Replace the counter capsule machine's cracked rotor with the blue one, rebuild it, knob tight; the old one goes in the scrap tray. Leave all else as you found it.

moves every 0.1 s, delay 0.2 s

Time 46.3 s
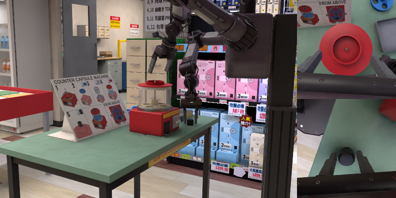C509 R557602681500600499400500500046e571490741 L512532649468590529568500574110e529452558

R501470500 L493520507
R501472500 L495519505
R501477499 L498516502
R501483499 L500512500
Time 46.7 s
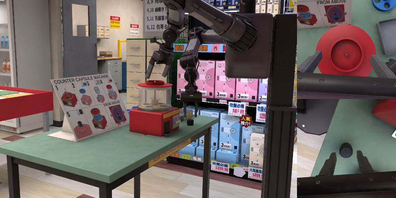C509 R556590681499600499400499500046e574484743 L508541652469591529567500574110e526456562

R501490499 L501507500
R501496499 L501503500
R501499500
L501499499
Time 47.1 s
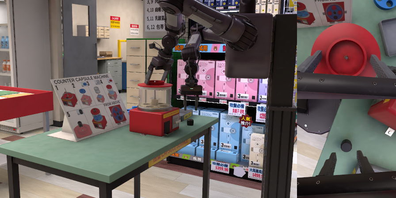C509 R556584681500600499400500500046e575481744 L508545652468590529568500574110e524458563

L501499499500500500470
L501499499
hold
hold
hold
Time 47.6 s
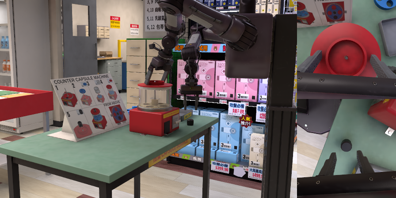C509 R556584681500600499400500500046e575481744 L508545652469590529568500574102e524458563

hold
L501496499
L501488499
L501479500501500501490
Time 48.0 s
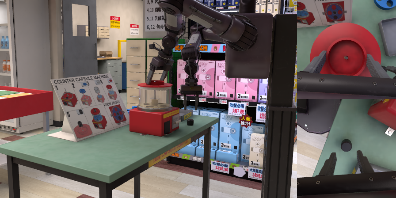C509 R556584681500600499400500500046e575481744 L508545652469590529568500574088e525458563

L501471499e508486496
L498468495500499500500
L493471489500498500500
L487478481500496500500
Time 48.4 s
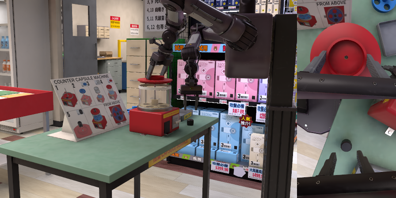C509 R556584681500600499400500500046e575481744 L508535652468590529567500574088e528453560

L480488471500494500500
L474497464500493500500
L472505460500492500500
L472510459500491500500e507511475
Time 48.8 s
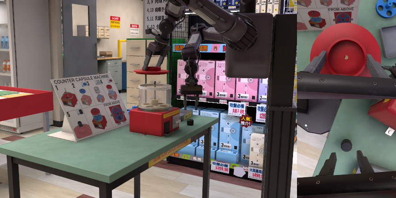C509 R556584681500600499400500500046e575481744 L500528642466590527562500579088e531454549

L472514461500490500500
L473516462500490501500
L473519462499490501500
L474521463500491500500
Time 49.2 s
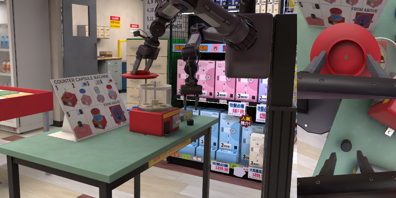C509 R556584681500600499400500500046e575481744 L487533624463590522550499587088e534460538

L474523463500491500500
L475524463500490500500e503512490
L476525465500490501500
L476526467500491501500
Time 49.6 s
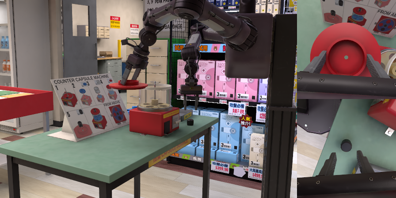C509 R556584680500600499400500500046e575481744 L475544607460590516537500593088e536467531

L477528467500491500500e498521494
L478529468500490500500
L479532469500490501500
L480533470500491501500
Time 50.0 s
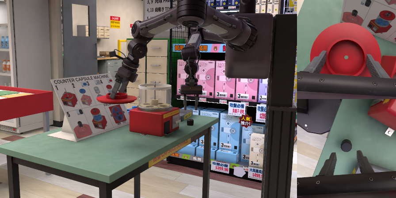C509 R556584681500600500400500500046e575481744 L464557592459590510523499597088e536475528

L481535472500491500500e493519504
L483537475499491501500e492520506
L485539479500491501500
L488539483500492501500
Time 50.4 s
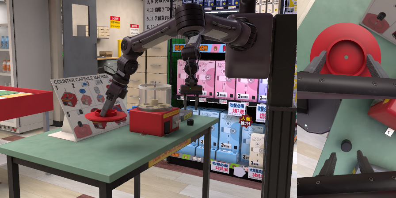C509 R556584680500600500400500500046e575481744 L455573578457590504508500600088e534483528

L492537488500494500500
L496532493500496500500
L499525498
L501518500500499501500
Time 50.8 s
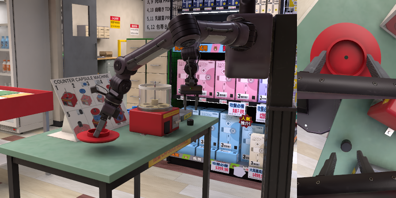C509 R556584680500600500400500500046e575481744 L450589571457590499498500600088e531488531

L501513501
L502509501
hold
hold
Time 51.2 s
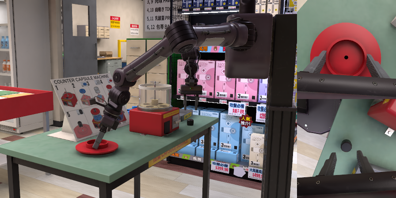C509 R556584680500600500400500500046e575481744 L449600570457590498496500600088e529493535

L501498500
hold
hold
hold
L501499501500500500518
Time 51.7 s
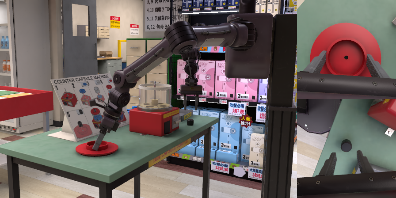C509 R556584680500600500400500500046e575481744 L449600570457590498496500600088e529493534

hold
hold
hold
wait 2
L502497500
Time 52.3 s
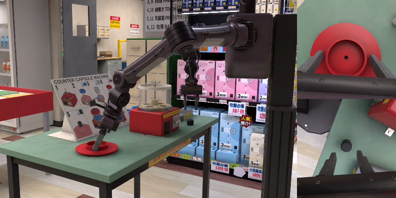C509 R556584680500600500400500500046e575481744 L449600570457590498496500600106e529493535

L502489500
L502478502500500500460
L506466506500502500460
L511458512500505500460
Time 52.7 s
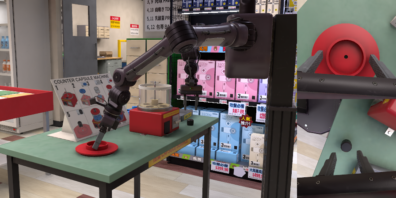C509 R556584680500600500400500500046e575481744 L449595570457590498496500600106e530491533

L516456519500508500500
L522458525499509499460
L525460530499510499460e503484498
L527463533500510499464e502484500
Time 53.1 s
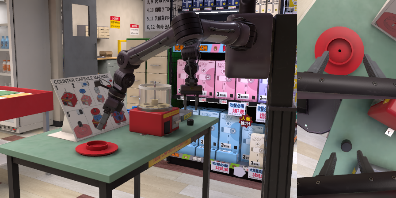C509 R556584680500600500400500500046e575481744 L455579577457590502505500600070e534486528

L528466534500510499500
L529469535500510499500
R501499500 L530470536500510499500
L531472536499511499500
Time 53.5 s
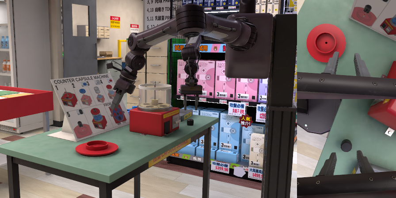C509 R556584680500600500400500500046e575481744 L468561593459591509522500597029e536479527

L532474537499511499500
L533475538500510499500e492484516
L533476539500510499500e491482519
L533478538500510499500
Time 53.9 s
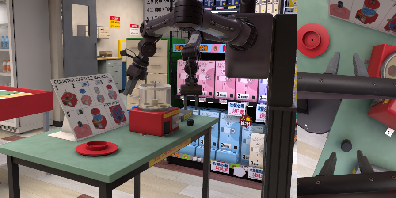C509 R556584680500600500400500500046e575481744 L481550610462591515538500593029e534473532

L532482537500509499500
L529486533500508499500
L524491528500506499500
L519496522500504499500
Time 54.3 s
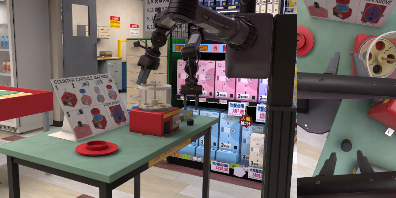C509 R556584681500600500400500500046e575481744 L495542626465592520551500586029e529467540

L514501515
L509504508500501500500
L504503503
hold
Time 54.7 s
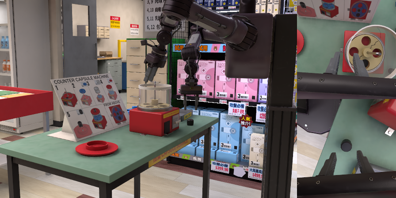C509 R556584681500600499400500500046e575481744 L500542634467592521554500584029e527465547

hold
L500500500
L497505502e498501504
L493511505e496502507
L491518506
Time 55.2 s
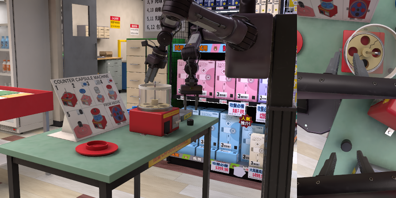C509 R556584681500600499400500500046e575481744 L500542634467592521554500584029e526465548

L492523505
L497523502
L500521500
L501516500
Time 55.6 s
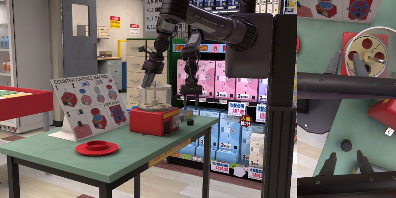C509 R556584681500600499400500500046e575481744 L496551636467592521554500584029e524469551

L501511499
L502506499
hold
L501499500
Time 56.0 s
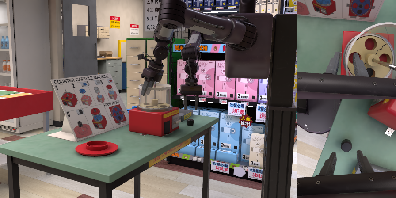C509 R556584681500600499400500500046e575481744 L496558636467592521554500584029e523472551

L501499500500500500470
hold
hold
hold
hold
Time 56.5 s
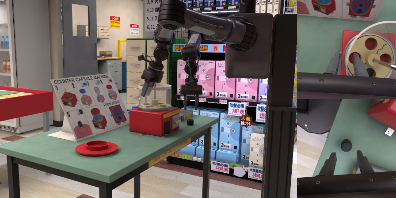C509 R556584681500600499400500500046e575481744 L496558636467592521554500584015e523472551

hold
L501498499
L501490499
L501481500
L502471500
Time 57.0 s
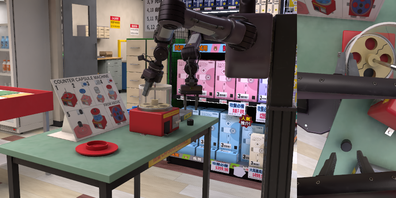C509 R556584681500600499400500500046e575481744 L496558636467592521554500584004e523472551

R501498499 L502463499501499500500e507482497
R499491499499503501500 L501457497501497500500
R497484497498506501509 L500454494501496500500e512476495
R494482494497509502500 L500453488500495500500e518467494
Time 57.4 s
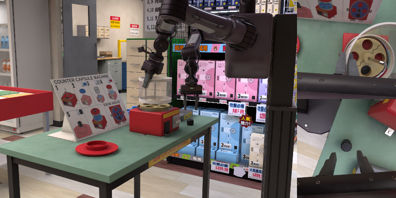C509 R556583680500600499400500501046e576480744 L496544636466592521553500585004e526464549

R489481492496512504500 L500453482500494500500e524464490
R485482490495515504500 L500457473500493500500e528470483
R484484488494516504500 L499464464500492500500e528480477
R482486487494516504500 L498476456501492500500e529489472
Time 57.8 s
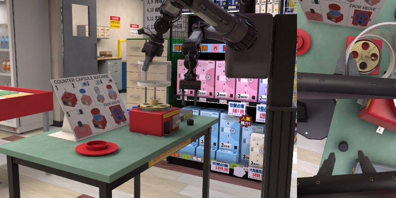C509 R552575678495600494402496517055e578477746 L496524630464592518546500589004e537450544

R481487487495516505500 L497489451501492499500e525502467
R480488487495516505500 L498504450500493499500e517517467
R479489487494516505500 L498516452500493500500e512525469
R480491487494516504500 L498526457500492500500e510528472
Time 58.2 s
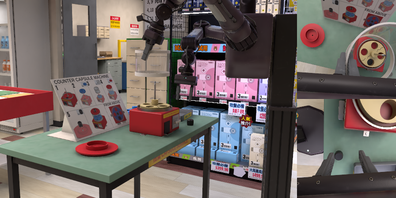C509 R544569672486598488409492542055e578477745 L495516610463592514535500594004e548451529

R480491487494517504500 L499532462500492500500
R480491488494517505500 L500537467500493500500
R480491488494516505500 L500541471500493500500
R480492488495516505500 L500543476500492500500
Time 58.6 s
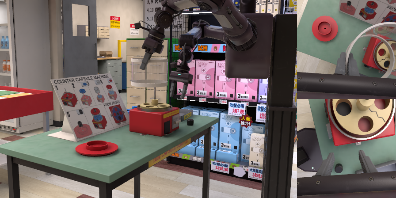C509 R534565666476596484424492564055e575477743 L494529591461592509524500597004e553464517

R479492488495516505500 L500545480500493500500
R479493488494516504500 L501547484501493500500e501529493
R479493488494516505500 L501547486501493500500e500531494
R481494490495515505500 L501547489501493500500e499523497
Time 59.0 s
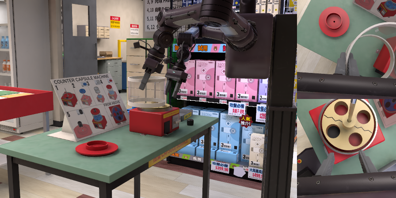C509 R526562661467593483440493580055e572477740 L493547581461592505514501599004e554473513

R483494490495514504500 L501546492501494501500e496517500
R483495491496512503500 L501542496500495501500e493514503
R485495492497509503500 L502536499500497500500e491512504
R488496493497506502500 L501528500501498500500
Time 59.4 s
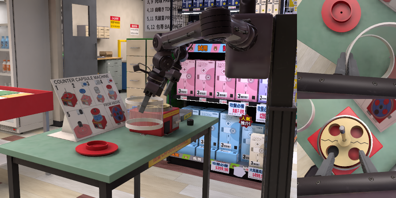C509 R515559655456589485463498593055e565478734 L493571575460592500502501600004e553486512

R491497494498504501500 L501521501
R496498497 L502515501
R500499500500500501500 L502511501
L501505501
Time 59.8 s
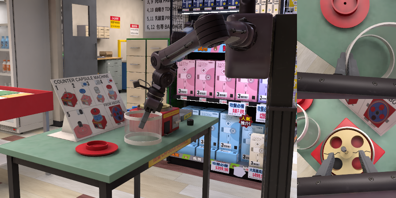C509 R510558652453587486472500596055e562478731 L493584575460592499499500600004e550489514

hold
hold
hold
R497507499
